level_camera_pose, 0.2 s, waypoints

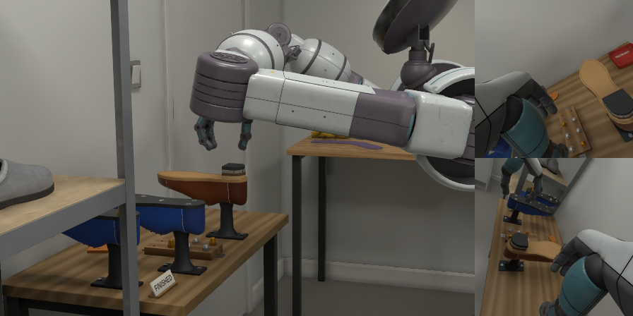R 31 248 2186, -1 100 1, -78 -1 -63, 59, tips 22 21 153, 30 98 155, 6 102 154. L -29 280 1860, 0 100 -1, 97 0 -26, 59, tips 22 -21 153, 30 -98 155, 6 -102 154. Base. Camera 567, 0 17 99, 100 1 0
R508562796499600501422499437059t500500500i500500500m500500500 L493570715500600499597500474059t500500500i500500500m500500500 B500500500

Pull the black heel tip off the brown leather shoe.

R510567793498600500434499425070t500492499i500505499m500501500 L497572729500600500596500471070t499508500i500495499m500499500
